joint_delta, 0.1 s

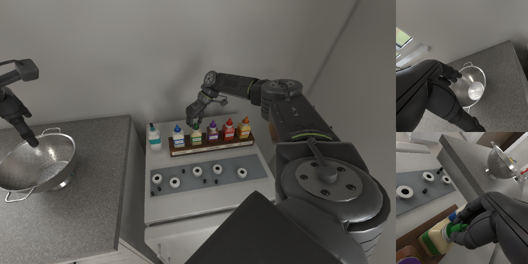R joints 68 58 -85 54 128 -72 -95, 528 -410 147, 0 0 -100, 20 98 0, 10, tips 13 27 105, 20 50 106, 5 49 106, -8 36 47, -18 35 43. L joints 135 23 -116 107 -89 66 -98, 510 31 447, 0 0 -100, -100 0 0, 81, tips 13 10 103, 18 -89 104, 3 -90 105, -11 -90 102, -24 -88 86. Torso joints 871. Base. Head -42 47. Camera 114 -55 691, 51 -45 -73, -67 -75 0

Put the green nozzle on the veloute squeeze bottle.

R502497501494499492491502t499500500i500501500m500501500r500499500l500500501 L500500500499500500500500 B500500500 E500499
